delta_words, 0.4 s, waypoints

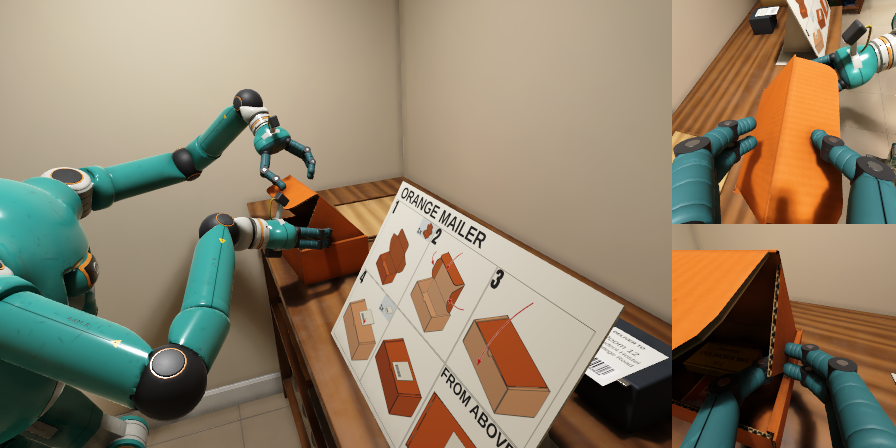R -58 374 875, 76 33 55, 61 -8 -79, 0, tips 0 -9 145, 12 8 145, -12 5 144. L -118 277 1007, 47 69 -55, -85 20 -48, 59, tips 0 38 145, 12 -38 146, -12 -38 147. Base. Camera 1333, -3 37 93, 100 8 0

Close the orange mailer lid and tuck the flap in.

R up 1 tipaway 0t500517491i500487495m500497499 L right 16 down 26 away 5 tipaway 0 open 4t500504501i500500500m500499500
